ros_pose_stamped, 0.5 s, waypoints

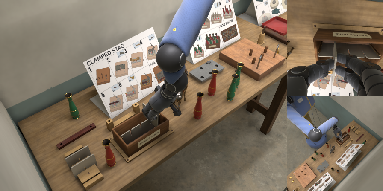R 695 -42 945, 40 -7 -91, 28 96 5, 0, tips 0 -12 176, 15 10 177, -15 10 177. Base. Camera 280 539 1748, 45 -56 -70, -81 -58 -5
pose: {position: {x: 0.6953, y: -0.0417, z: 0.9449}, orientation: {x: 0.144, y: 0.968, z: -0.004, w: 0.207}}
gripper: {position: 0.0000}
thumb: {thumb_x: 0.0000, thumb_y: -0.0115, thumb_z: 0.1755}
index: {index_x: 0.0152, index_y: 0.0099, index_z: 0.1773}
middle: {middle_x: -0.0152, middle_y: 0.0099, middle_z: 0.1773}
base: {forward: 0.0000, left: 0.0000, turn_left: 0.000}

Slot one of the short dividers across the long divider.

pose: {position: {x: 0.6952, y: -0.0410, z: 0.9025}, orientation: {x: 0.144, y: 0.968, z: -0.002, w: 0.207}}
thumb: {thumb_x: 0.0000, thumb_y: -0.0013, thumb_z: 0.1712}
index: {index_x: 0.0152, index_y: 0.0022, index_z: 0.1744}
middle: {middle_x: -0.0152, middle_y: 0.0012, middle_z: 0.1735}
base: {forward: -0.0004, left: 0.0001, turn_left: 0.000}
